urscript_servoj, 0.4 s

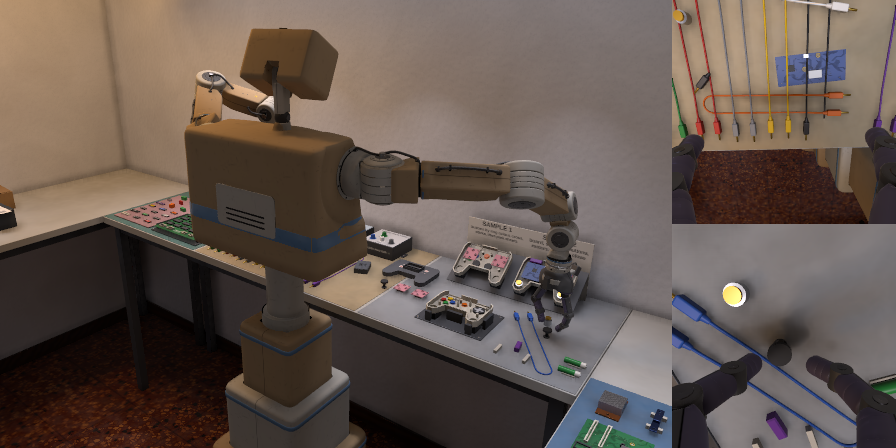R joints 94 61 -127 65 -59 15 -151, 366 -574 49, 1 0 -100, -36 -93 0, 35, tips 0 -26 146, 0 26 147. L joints 127 47 -125 127 -70 15 -105, 316 314 202, 0 0 -100, 0 -100 0, 126, tips 0 75 146, 0 -74 147. Torso joints 587. Base. Camera -980 -937 793, 74 58 -35, 61 -79 0
servoj([1.6408, 1.0697, -2.2104, 1.1353, -1.0329, 0.2640, -2.6436]) # right
rq_move(184) # right
set_thumb([0.000, -0.026, 0.146]) # right
set_index([0.000, 0.026, 0.147]) # right
servoj([2.2123, 0.8265, -2.1848, 2.2217, -1.2240, 0.2557, -1.8318]) # left
rq_move(0) # left
set_thumb([0.000, 0.075, 0.146]) # left
set_index([0.000, -0.074, 0.147]) # left
set_torso([0.587])
set_base([0.000, 0.000, 0.0000])

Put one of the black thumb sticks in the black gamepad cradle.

servoj([1.6403, 1.0694, -2.2087, 1.1409, -1.0329, 0.2599, -2.6384]) # right
set_index([0.000, 0.025, 0.147]) # right
